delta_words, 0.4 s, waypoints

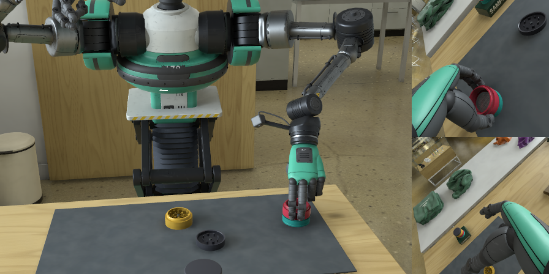R -214 135 1023, 69 52 -49, -67 22 -71, 96, tips 15 -12 123, 24 105 124, 6 106 125, -10 40 66, -22 39 60. L 190 557 995, 1 100 0, 11 0 99, 52, tips 15 -10 124, 24 -77 125, 6 -79 124, -10 -42 56, -22 -42 51. Camera 590, 0 36 93, 100 1 0

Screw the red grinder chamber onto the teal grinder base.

R left 1 near 1 tipaway 0t500500500i500500500m499500500r500500500l500500500 L left 3 down 5 tipaway 1 cw 31 tipleft 1 close 15t502476497i499511498m500509499r500500500l501500500
